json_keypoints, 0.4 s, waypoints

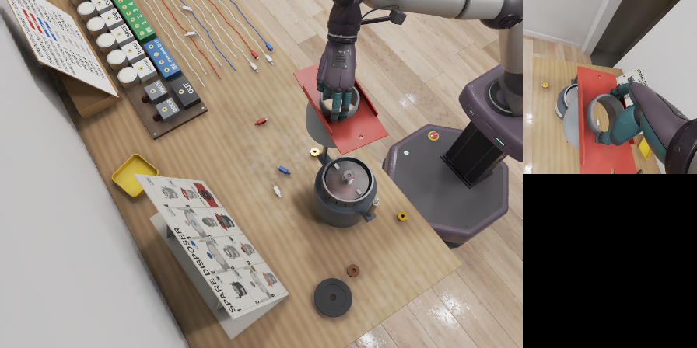R 610 -138 379, 0 0 -100, 65 76 0, 79, tips 15 1 124, 24 95 125, 6 95 125, -10 43 56, -22 42 51. Base. Camera 1023 260 1207, -18 -37 -91, -85 53 -5
{"arm": {"points": [611.0, -138.2, 499.2, 578.4, -176.2, 379.4, 642.6, -100.6, 379.0], "thumb": [14.9, 0.7, 124.4], "index": [24.3, 94.8, 125.4], "middle": [6.1, 95.1, 125.1], "ring": [-10.0, 42.9, 55.9], "little": [-21.9, 42.1, 50.7]}, "base": [0.0, 0.0, 0.000]}

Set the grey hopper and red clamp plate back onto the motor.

{"arm": {"points": [631.3, -42.7, 481.2, 606.9, -77.0, 361.2, 655.0, -7.5, 361.3], "thumb": [18.7, 53.9, 114.3], "index": [21.9, 66.3, 124.4], "middle": [6.0, 67.0, 121.0], "ring": [-10.3, 42.3, 56.2], "little": [-21.4, 41.7, 51.0]}}
